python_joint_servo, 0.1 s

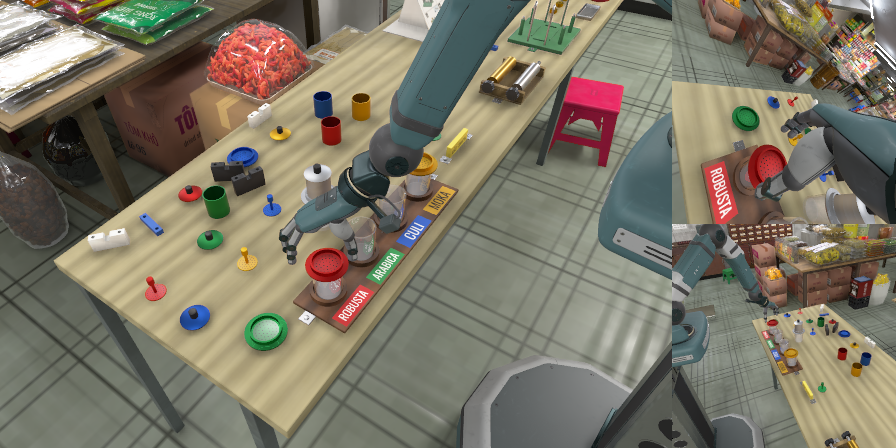R joints -39 46 111 -15 0, 482 365 125, 1 1 -100, 77 63 1, 85, tips 15 -4 124, 24 97 126, 6 97 126. Torso joints 771. Base. Camera 65 754 775, 49 -50 -71, -75 -66 -5
arm.servo_j([-0.686, 0.800, 1.943, -0.262, -0.001])
arm.gripper.move(0.085)
arm.move_thumb(0.015, -0.004, 0.124)
arm.move_index(0.024, 0.097, 0.126)
arm.move_middle(0.006, 0.097, 0.126)
torso.move(0.771)
base.move(0.000, 0.000, 0.000)

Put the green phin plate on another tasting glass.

arm.servo_j([-0.753, 0.844, 1.847, -0.209, 0.002])
arm.move_index(0.024, 0.097, 0.125)
